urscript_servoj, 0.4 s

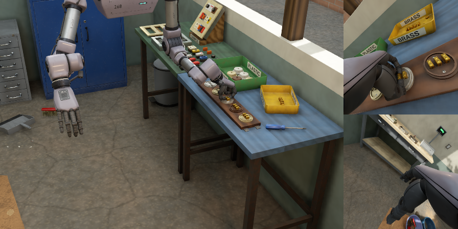R joints 25 25 93 25 -81 1, 592 -425 998, 0 0 -100, 100 0 0, 96, tips 15 -12 123, 26 105 124, 5 106 125, -16 106 122, -40 102 103. L joints -8 2 93 -35 -91 99, 332 394 784, 0 0 -100, 14 -99 0, 3, tips 15 -33 107, 22 -58 109, 5 -44 70, -11 -40 62, -27 -38 57. Torso joints 518. Base. Camera 1955 -668 1820, -78 36 -50, 42 91 0
servoj([0.4408, 0.4427, 1.6188, 0.4382, -1.4090, 0.0203]) # right
rq_move(0) # right
set_thumb([0.015, -0.012, 0.123]) # right
set_index([0.026, 0.105, 0.124]) # right
set_middle([0.005, 0.106, 0.125]) # right
set_ring([-0.016, 0.106, 0.122]) # right
set_little([-0.040, 0.102, 0.103]) # right
servoj([-0.1389, 0.0405, 1.6290, -0.6024, -1.5902, 1.7320]) # left
rq_move(247) # left
set_thumb([0.015, -0.033, 0.107]) # left
set_index([0.022, -0.058, 0.109]) # left
set_middle([0.005, -0.044, 0.070]) # left
set_ring([-0.011, -0.040, 0.062]) # left
set_little([-0.027, -0.038, 0.057]) # left
set_torso([0.518])
set_base([0.000, 0.000, 0.0000])

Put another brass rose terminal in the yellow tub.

servoj([0.4398, 0.4428, 1.6194, 0.4383, -1.4088, 0.0206]) # right
servoj([-0.1525, 0.0468, 1.6993, -0.5948, -1.6188, 1.6706]) # left
rq_move(255) # left
set_thumb([0.019, -0.055, 0.096]) # left
set_index([0.021, -0.037, 0.095]) # left
set_middle([0.005, -0.044, 0.066]) # left
set_ring([-0.011, -0.042, 0.058]) # left
set_little([-0.027, -0.038, 0.055]) # left
set_base([0.000, 0.000, -0.0002])
